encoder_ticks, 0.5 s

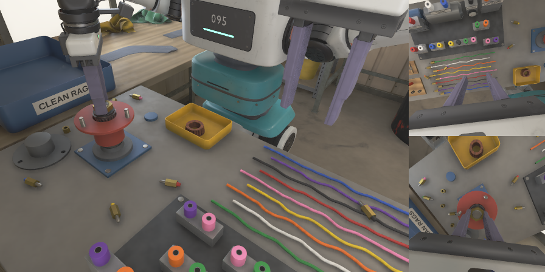R joints 110 22 -92 86 -72 97 -78, 472 -83 995, 0 -1 -100, 61 79 -1, 37. L joints 142 60 -108 97 120 -114 40, 379 339 1118, 0 0 -100, 0 -100 0, 56. Torso joints 290. Base. Camera 740 432 1326, -62 -49 -62, -63 77 2
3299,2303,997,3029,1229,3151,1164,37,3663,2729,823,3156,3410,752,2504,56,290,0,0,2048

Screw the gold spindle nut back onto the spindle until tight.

3343,2300,933,3032,1271,3105,1874,27,3662,2730,822,3158,3408,754,2503,56,291,0,0,2048
